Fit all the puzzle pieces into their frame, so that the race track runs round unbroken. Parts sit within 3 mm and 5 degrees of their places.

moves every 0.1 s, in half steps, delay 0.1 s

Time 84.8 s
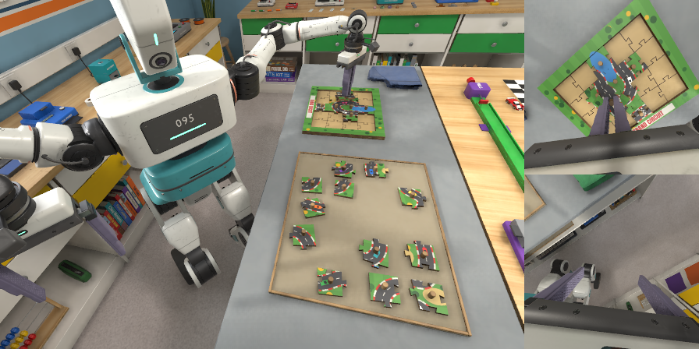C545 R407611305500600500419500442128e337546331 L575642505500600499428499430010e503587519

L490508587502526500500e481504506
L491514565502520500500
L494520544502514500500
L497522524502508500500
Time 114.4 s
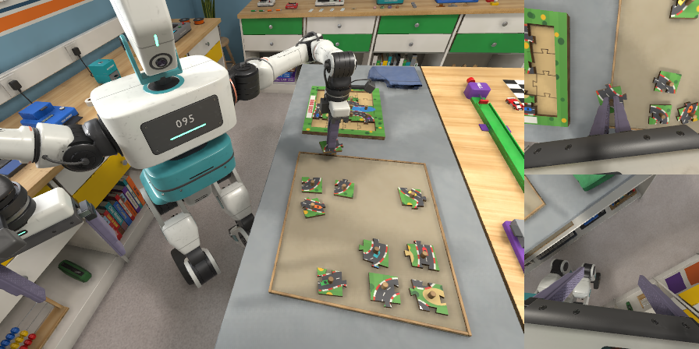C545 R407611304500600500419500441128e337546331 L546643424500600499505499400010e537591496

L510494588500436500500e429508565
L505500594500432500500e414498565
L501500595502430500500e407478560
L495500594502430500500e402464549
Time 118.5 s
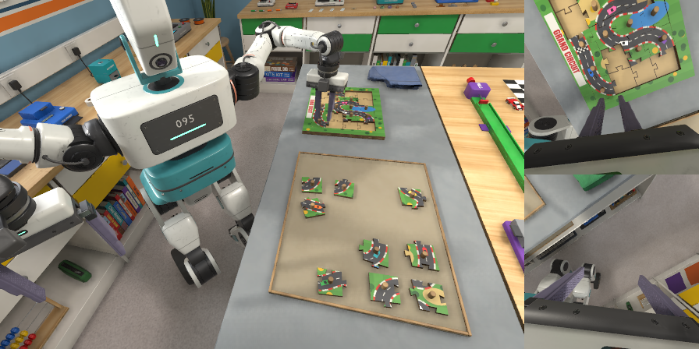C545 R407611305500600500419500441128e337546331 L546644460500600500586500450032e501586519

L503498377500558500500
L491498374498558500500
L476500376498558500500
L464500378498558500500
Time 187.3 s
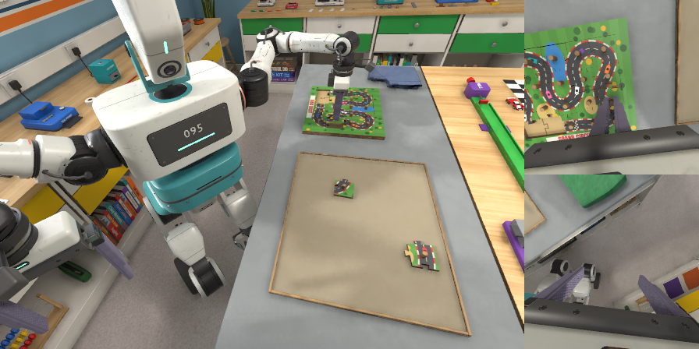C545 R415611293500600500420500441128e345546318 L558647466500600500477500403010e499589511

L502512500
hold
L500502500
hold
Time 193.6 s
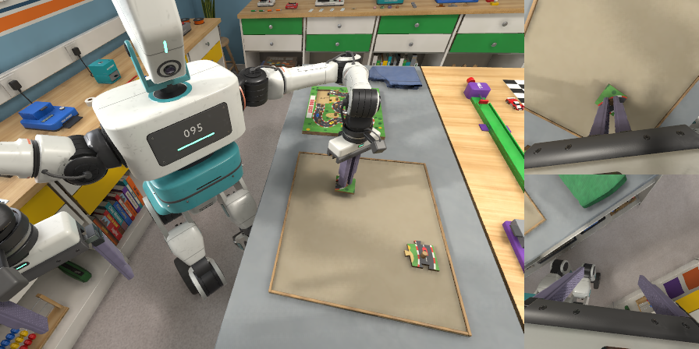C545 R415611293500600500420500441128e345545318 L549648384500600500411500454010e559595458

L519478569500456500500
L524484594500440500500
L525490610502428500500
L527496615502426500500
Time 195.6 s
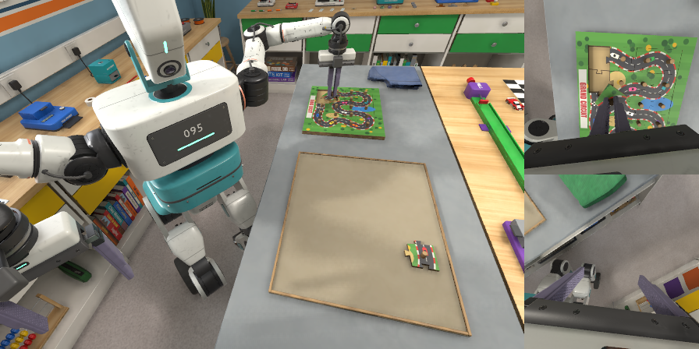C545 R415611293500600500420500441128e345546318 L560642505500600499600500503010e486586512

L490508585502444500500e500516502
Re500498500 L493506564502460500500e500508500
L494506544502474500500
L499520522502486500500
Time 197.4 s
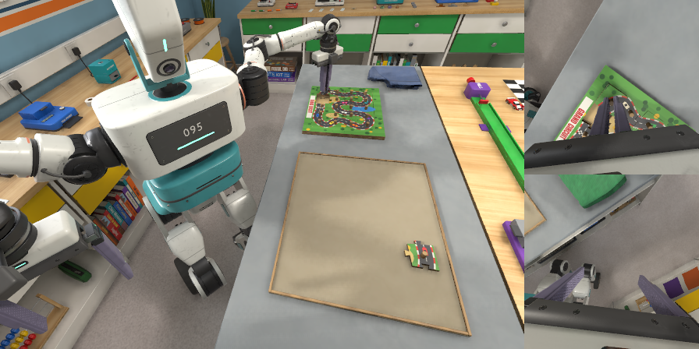C545 R415611293500600500420500441128e345546318 L558651528500600500586500551010e486596512

L500510500
hold
hold
hold
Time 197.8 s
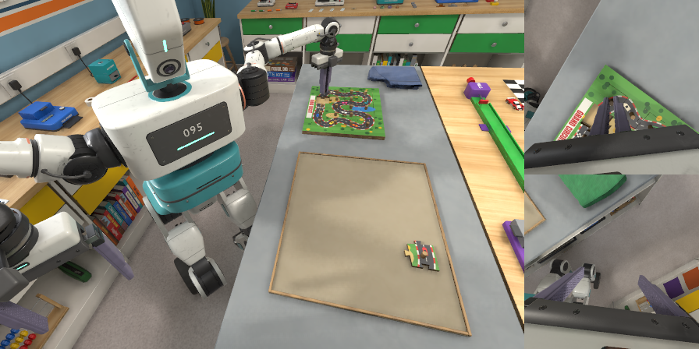C545 R415612293500600500420500441128e345545318 L558653528500600500586500551010e486599512

L500500500500500500522
hold
hold
hold
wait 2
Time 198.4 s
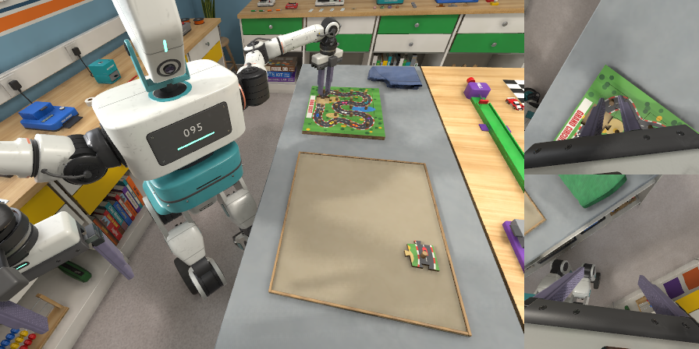C545 R415611293500600500420500441128e345545318 L558653528500600500586500551032e486599512

L500498500
L500488500
L500474498
L506464485498504500500
L511462467500506500500
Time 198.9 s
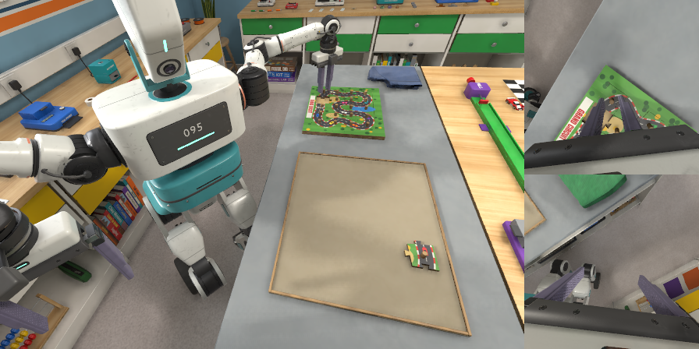C545 R415611293500600500420500441128e345545318 L558650528500600500586500551032e486597512

L518476442500508500500
L525490421500512500500
L529496403500516500500e524478501
L531496389500518500500e533480498
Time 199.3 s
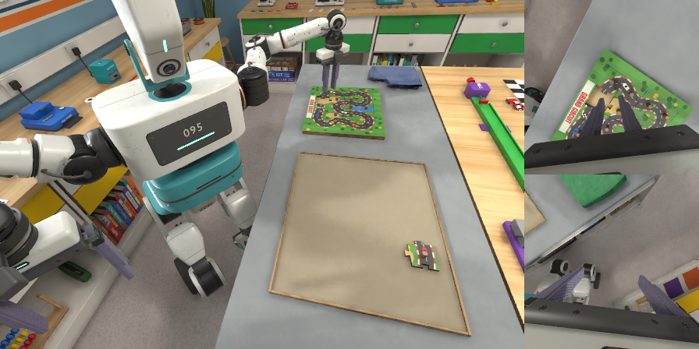C545 R415611293500600500420500441128e345545318 L561644518500600500589500546032e489595512

L530496383498518500500
L530498383498516500500e549476493
L530500383498516502500e556468489
L528502383498518502500e567484485
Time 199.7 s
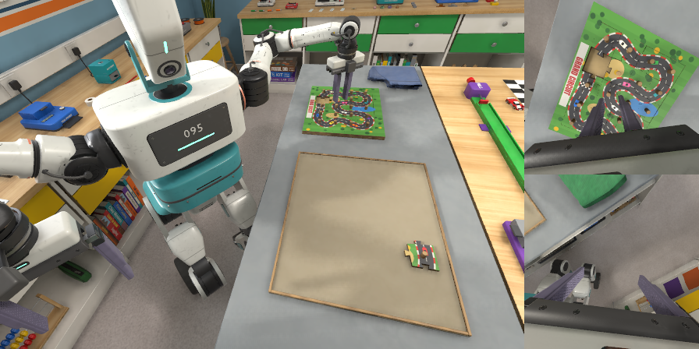C545 R415611293500600500420500441128e345545318 L568643490500600501595499532032e497590511

L528502383498518500500e573500480
L526500382498518498500e576502474
L524498382498518500500e581502467
L522500382498518500500e584504459
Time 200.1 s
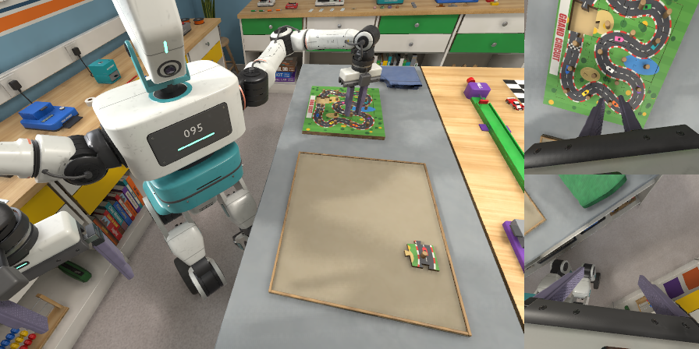C545 R415611293500600500420500441128e345546318 L574644464500600500598500519032e514588506

L520500382500518500500e585506451
L520500382500518500500
L518500381498518500500
L516500381498518500500
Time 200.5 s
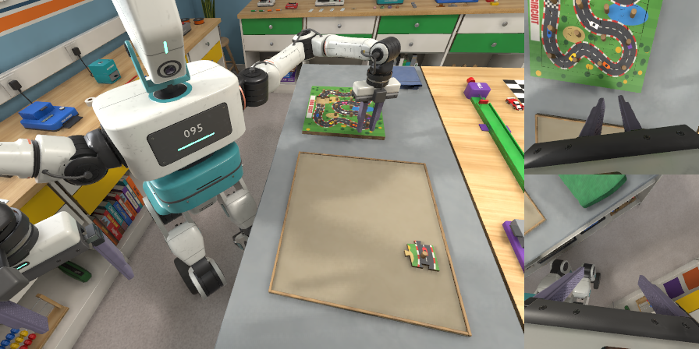C545 R415611293500600500420500441128e345546318 L578644441500600501600500507032e533589495

L516500381498518500500
L514500381498518498500
L512500381498518498500
Re500500500 L510500380498516500500e552508400
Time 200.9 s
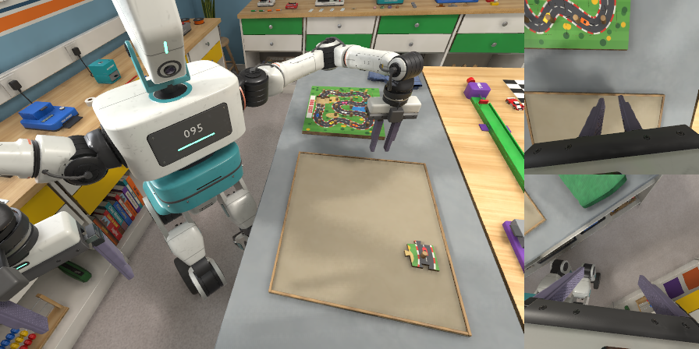C545 R415611293500600500420500441128e345546318 L582644410500600500600500491032e550592476

L508500380500516500500e544502395
L508498380500518498500
L506500380498518498500
L504500379498518500500
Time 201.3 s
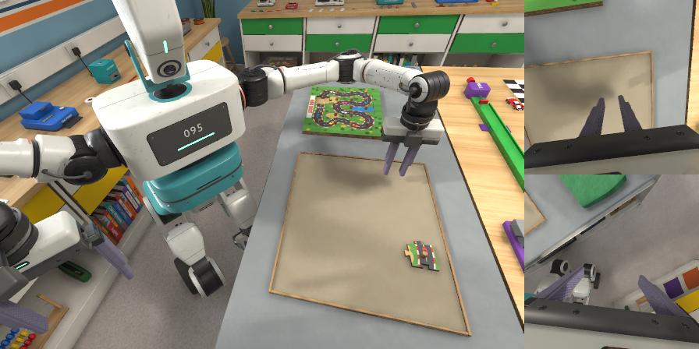C545 R415611293500600500420500441128e345545318 L584643383499600501598501478032e560593452

L502500379498518500500
L502502379498518498500
L500502379498518498500
L500500381498518498500
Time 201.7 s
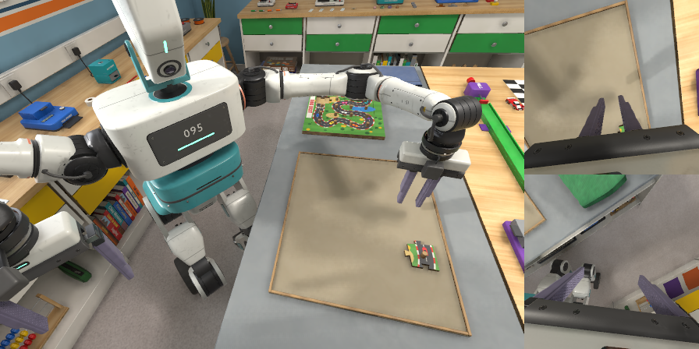C545 R415611293500600500420500441128e345545318 L584644356499600501593501465032e562593425

L498504395498516498500
L498508413498514498500
L500510437498510498500
L502512458498506500500
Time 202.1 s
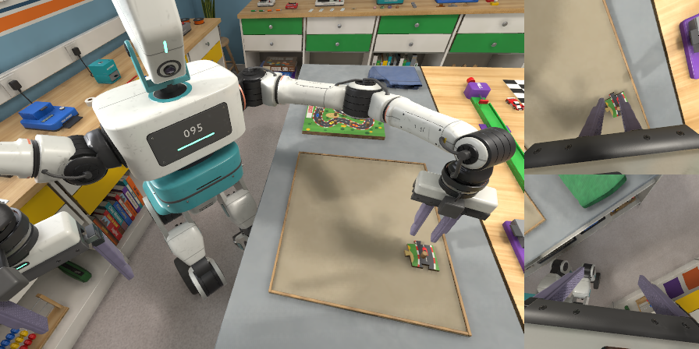C545 R415611293500600500420500441128e345545318 L584644333499600501588501453032e555590400

L501508476
L502506488
hold
hold
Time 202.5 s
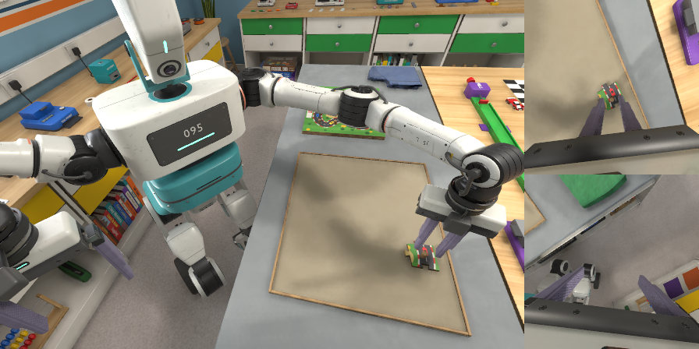C545 R415611293500600500420500441128e345545318 L583646327499600500587501451032e550590393

L500500500
hold
hold
hold
L500484500
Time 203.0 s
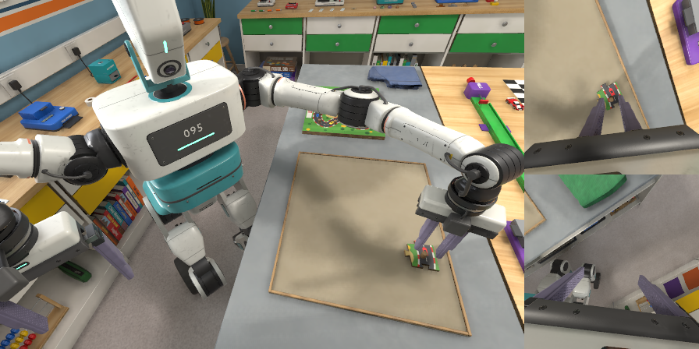C545 R415611293500600500420500441128e345545318 L584646327500600500587500451032e550590393

L500466500500502498500
L500442498
L500426500500500500500
L500426500
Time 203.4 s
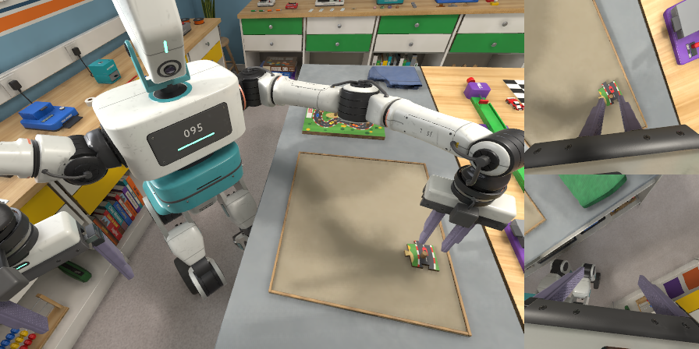C545 R415611293500600500420500441128e345545318 L584637326500600500587500450032e549586392

L500438500
L500456500
L500474500
L500488500
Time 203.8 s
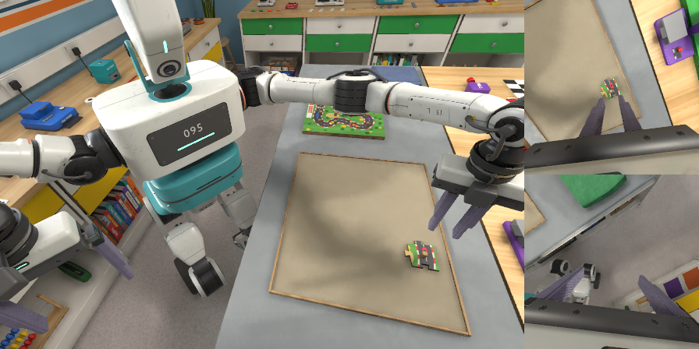C545 R415611293500600500420500441128e345545318 L584625326500600500587500450032e546578388

hold
hold
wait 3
L500498502
L501494506498500500500
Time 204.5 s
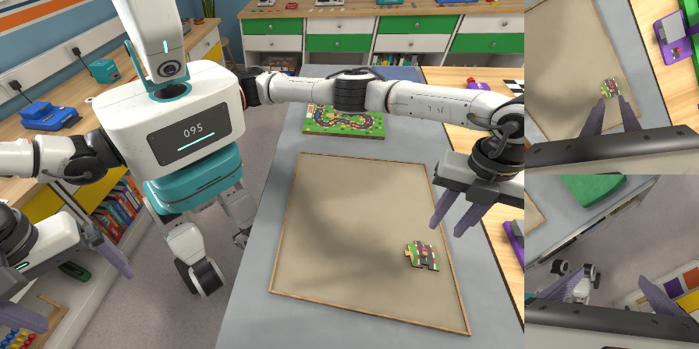C545 R415611293500600500420500441128e345545318 L584624326500600500587500450032e545577387

L503486510496500497500
L502480516e519490535
L499478524498500498500e523486541
L496478532496500497500e529492552
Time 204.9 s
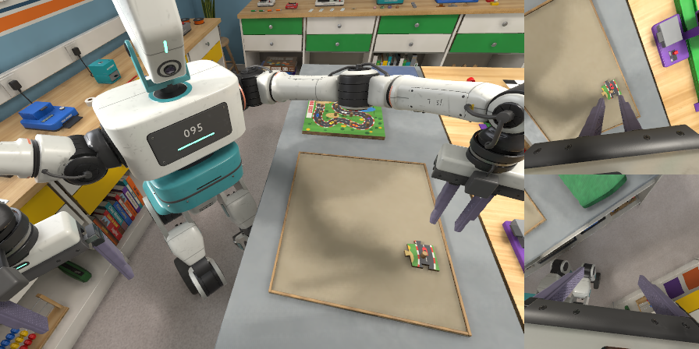C545 R415611293500600500420500441128e345545318 L584621329501600498587498450032e548576393

L492480541e530496561
L485484548e528494562
L479490552502500502500e524496564
L476498555e520494561
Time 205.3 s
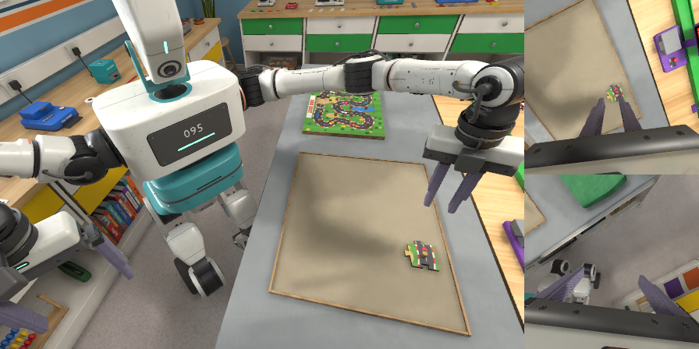C545 R415611293500600500420500441128e345546318 L582616337503600496587495450032e555575406

L474502555503500505500e516498559
L473504551503500505500e513502550
L476506541504500503500e509500540
L484506530504500503500e504500527
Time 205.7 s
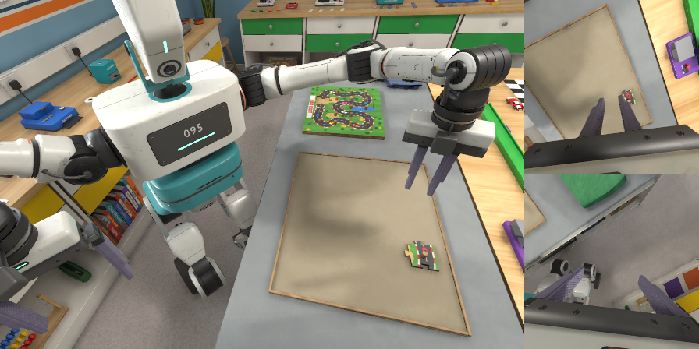C545 R415611293500600500420500441128e345545318 L576617349501600498587498450032e559574419

L490502517
L495502507
hold
hold
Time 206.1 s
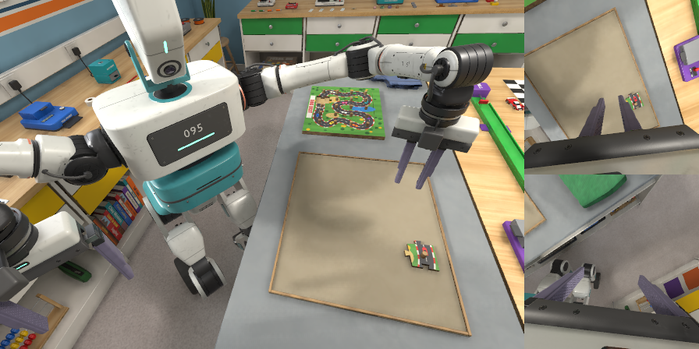C545 R415611293500600500420500441128e345546318 L574617354501600499587499450032e560574424

hold
L504512484502500502500e496494485
L511526467e492490469
L517542448
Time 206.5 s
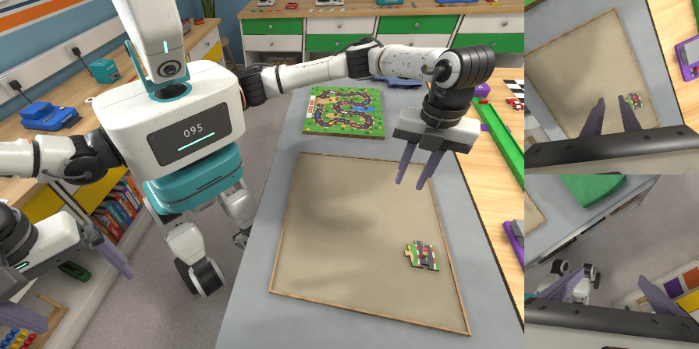C545 R415611293500600500420500441128e345545318 L574619353500600500587500451032e559574422

L523556436
L524568431
L524572431
L522568438
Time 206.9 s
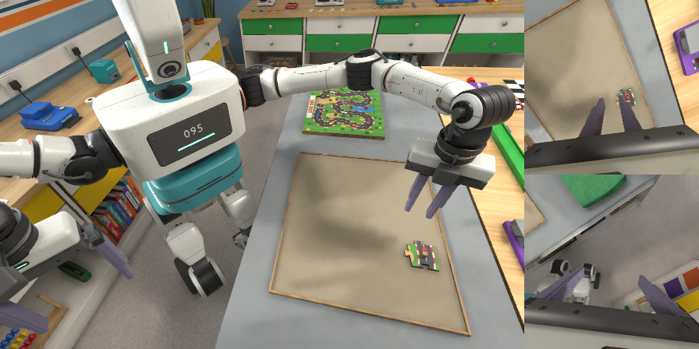C545 R415611293500600500420500441128e345546318 L579630339499600501587502450032e556577409

L517560450
L513546463
L509532475
L506518485
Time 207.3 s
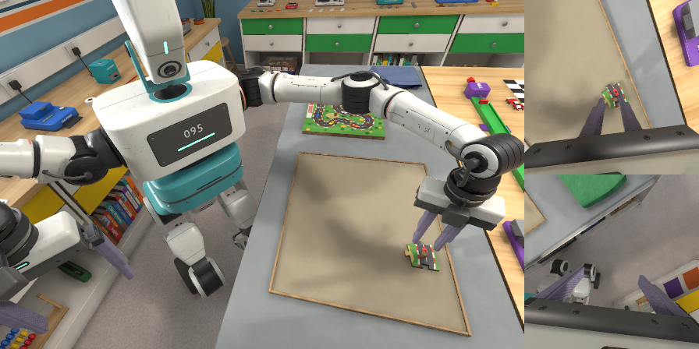C545 R415611293500600500420500441128e345546318 L582643329499600501587502450032e551583395

L503510492
hold
hold
hold
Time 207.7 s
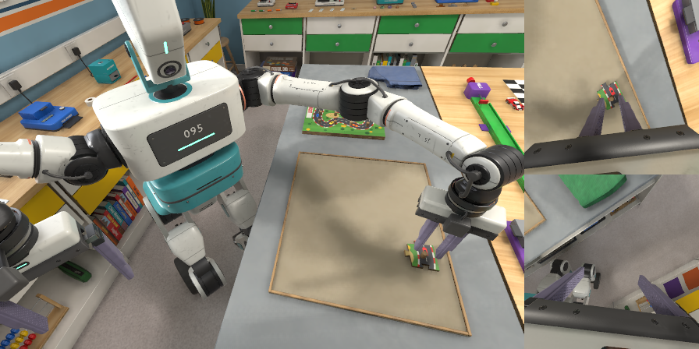C545 R415611293500600500420500441128e345546318 L583646326499600501587501450032e550584393

hold
Le502512500
Le502524498
Le501526496
Le499524494
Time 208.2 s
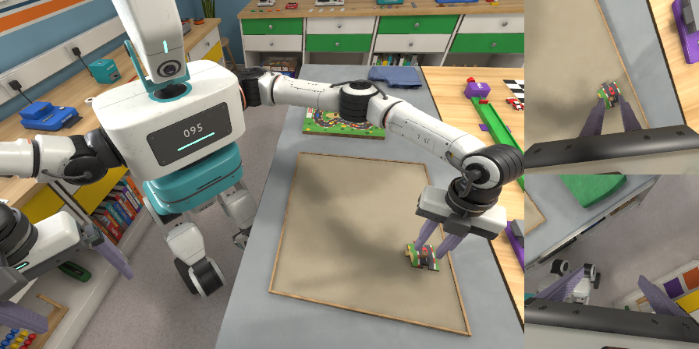C545 R415611293500600500420500441128e345545318 L583646326499600500587501450032e550587393

L500500498e497522495
Le497524492
Re502502500 L500500500e495524491
Le493522493
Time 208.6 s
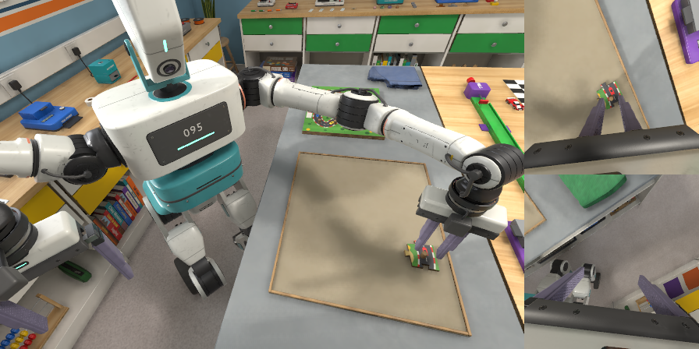C545 R415611293500600500420500441128e345545318 L583646326499600500587501451032e550592391

Le491522491
Le491522491
Le490520486
hold
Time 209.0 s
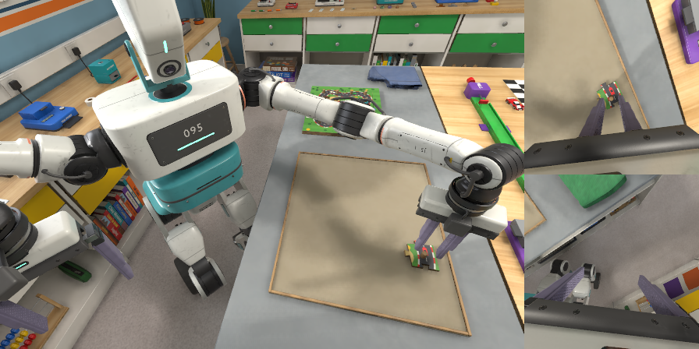C545 R415611293500600500420500441128e345545318 L583646326499600500587501451032e548597390

hold
hold
hold
L500484500
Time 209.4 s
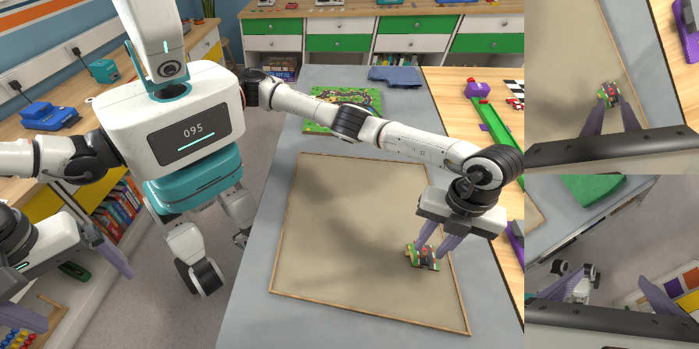C545 R415611293500600500420500441128e345545318 L583646326499600500587501451032e547598388

L500466500498500498500
L500444500
L500428500
L500426500
